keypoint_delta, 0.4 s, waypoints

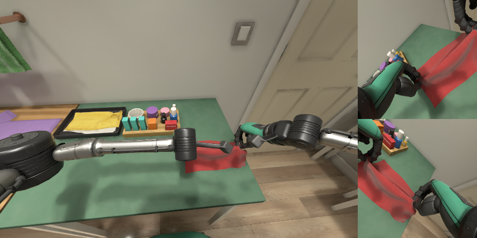R 244 421 288, -1 100 -1, -27 1 96, 0, tips 16 43 122, 23 57 125, 5 54 123, -10 43 56, -22 42 51. L 41 442 274, 0 100 0, -9 0 -100, 0, tips 16 -44 122, 24 -57 125, 6 -54 124, -10 -43 56, -22 -42 51. Base. Head -5 36. Camera 1280, 1 70 71, 100 -1 0

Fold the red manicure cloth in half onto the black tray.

R499478504t503522489i499488495m500492496r500500500l501499501 L500474502499499500499499500t503479490i497513495m500510495r500500500l500500500 B500500500 E500500
